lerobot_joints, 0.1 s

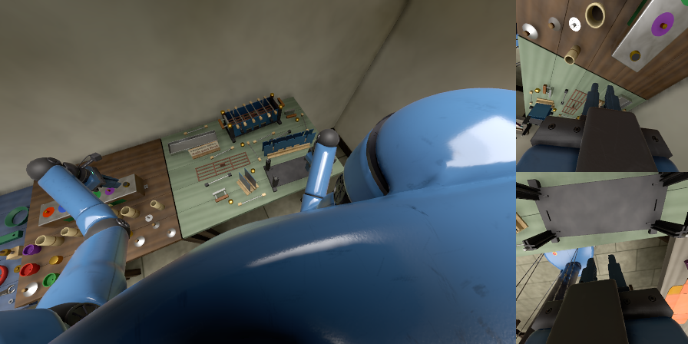R joints 40 -4 116 0 -112 -40, 325 -422 191, 0 0 -100, 0 -100 0, 24. L joints 27 37 63 15 -102 85, 605 420 236, 9 -24 -97, 95 32 0, 15. Torso joints 830. Base. Camera 86 -26 935, 39 -18 -90, -42 -91 0
{"right_j1.pos": 40.1, "right_j2.pos": -3.9, "right_j3.pos": 115.9, "right_j4.pos": 0.2, "right_j5.pos": -112.1, "right_j6.pos": -40.0, "right_grip.pos": 26, "left_j1.pos": 27.1, "left_j2.pos": 37.4, "left_j3.pos": 63.3, "left_j4.pos": 15.1, "left_j5.pos": -102.3, "left_j6.pos": 84.7, "left_grip.pos": 16, "t1.pos": 830.4, "forward.pos": 0.0, "left.pos": 0.0, "turn_left.pos": 0.0}

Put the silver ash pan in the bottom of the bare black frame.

{"right_j1.pos": 40.1, "right_j2.pos": -3.8, "right_j3.pos": 115.7, "right_j4.pos": 0.2, "right_j5.pos": -112.1, "right_j6.pos": -40.0, "right_grip.pos": 26, "left_j1.pos": 27.0, "left_j2.pos": 37.4, "left_j3.pos": 63.3, "left_j4.pos": 15.1, "left_j5.pos": -102.2, "left_j6.pos": 84.7, "left_grip.pos": 16, "t1.pos": 830.4, "forward.pos": 1.0, "left.pos": -0.6, "turn_left.pos": -0.2}
